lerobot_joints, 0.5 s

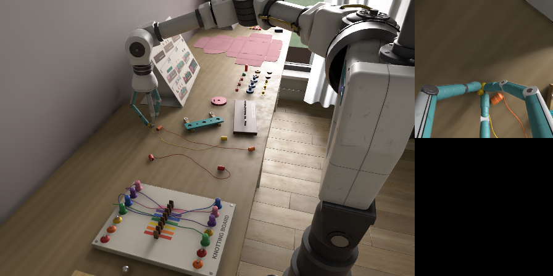R joints 94 44 -112 66 -82 72 6, 640 -307 22, 0 -3 -100, -97 -25 1, 8, tips 0 -12 199, 6 3 198, -10 7 199. Torso joints 339. Base. Camera 114 502 645, 28 -76 -59, -93 -36 1
{"j1.pos": 94.3, "j2.pos": 43.8, "j3.pos": -112.0, "j4.pos": 66.0, "j5.pos": -81.8, "j6.pos": 72.2, "j7.pos": 6.5, "grip.pos": 5, "thumb_x.pos": 0.0, "thumb_y.pos": -12.2, "thumb_z.pos": 198.6, "index_x.pos": 6.0, "index_y.pos": 3.1, "index_z.pos": 197.9, "middle_x.pos": -9.6, "middle_y.pos": 7.4, "middle_z.pos": 199.1, "t1.pos": 339.2, "forward.pos": 0.0, "left.pos": 0.0, "turn_left.pos": 0.0}

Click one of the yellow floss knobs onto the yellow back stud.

{"j1.pos": 88.3, "j2.pos": 52.9, "j3.pos": -105.6, "j4.pos": 67.0, "j5.pos": -72.3, "j6.pos": 65.0, "j7.pos": -5.5, "grip.pos": 6, "thumb_x.pos": 0.0, "thumb_y.pos": -13.5, "thumb_z.pos": 198.6, "index_x.pos": 7.0, "index_y.pos": 3.7, "index_z.pos": 198.2, "middle_x.pos": -10.8, "middle_y.pos": 7.9, "middle_z.pos": 199.2, "t1.pos": 338.9, "forward.pos": 0.0, "left.pos": 0.0, "turn_left.pos": 0.0}
